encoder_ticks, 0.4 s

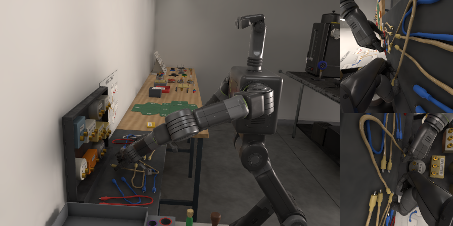R joints 31 19 -58 101 -12 -71 1, 507 -72 858, 51 -51 -69, 69 72 -2, 10, tips 17 29 107, 18 65 108, 6 43 74, -10 40 66, -21 39 60. L joints 80 29 -121 74 18 10 6, 584 74 843, 70 -15 -69, 21 98 0, 0, tips 17 -36 106, 19 -53 108, 6 -45 63, -10 -42 56, -22 -41 51. Torso joints 353. Base. Camera 326 1339 1513, 2 -96 -29, -100 -3 4
2399,2259,1385,3195,1910,1242,2059,10,17,29,107,18,65,108,6,43,74,-10,40,66,-21,39,60,2964,2379,667,2894,2258,2159,2117,0,17,-36,106,19,-53,108,6,-45,63,-10,-42,56,-22,-41,51,353,0,0,2048

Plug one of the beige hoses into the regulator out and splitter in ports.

2418,2262,1358,3131,1969,1302,1994,10,17,29,107,18,65,108,6,44,74,-10,39,66,-21,38,60,2964,2379,667,2894,2258,2159,2117,0,19,-43,102,21,-46,104,6,-45,62,-10,-43,56,-21,-41,51,353,0,0,2048
